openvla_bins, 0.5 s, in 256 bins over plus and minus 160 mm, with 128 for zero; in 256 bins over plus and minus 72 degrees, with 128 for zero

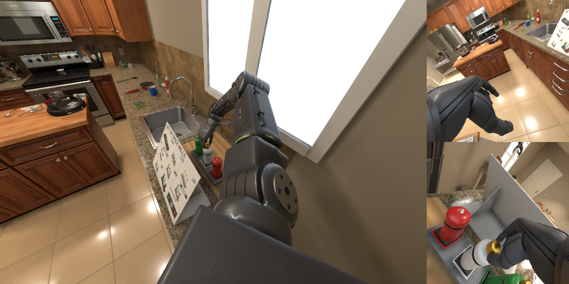R -34 19 768, -1 75 66, -72 46 -52, 12, tips 13 22 105, 12 57 106, 5 36 62, -8 34 55, -18 33 50. L -486 434 65, 18 60 78, 71 47 -53, 37, tips 12 -5 104, 13 -73 106, 5 -37 62, -9 -34 55, -18 -33 50. Base. Head -65 42. Camera 1621, 0 -75 -67

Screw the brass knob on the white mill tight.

127 128 128 128 171 166 0 130 140 124 130 117 124 128 128 126 128 128 126 128 128 126 128 128 128 128 128 128 117 128 128 128 128 128 128 128 128 128 128 128 128 128 128 128 128 128 128 128 128
